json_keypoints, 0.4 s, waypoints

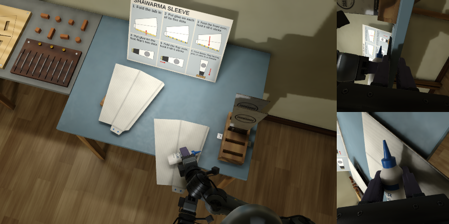R 496 10 810, 70 17 -69, -67 -16 -72, 39. L 396 -30 776, 96 -28 0, 0 0 -100, 20. Base. Camera 206 81 2091, 35 -1 -94, -3 -100 0
{"right": {"points": [412.0, -10.6, 892.9, 515.8, 15.0, 831.0, 476.3, 5.4, 788.6]}, "left": {"points": [280.7, 3.6, 776.5, 395.9, -29.9, 756.6, 395.9, -30.1, 796.2]}, "base": [0.0, 0.0, 0.000]}

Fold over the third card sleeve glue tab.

{"right": {"points": [411.6, -11.6, 888.3, 502.3, 10.9, 812.4, 488.1, 7.4, 797.3]}, "left": {"points": [284.3, -12.8, 780.0, 404.2, -20.7, 760.9, 403.8, -20.7, 800.9]}, "base": [-0.1, 0.0, 0.000]}
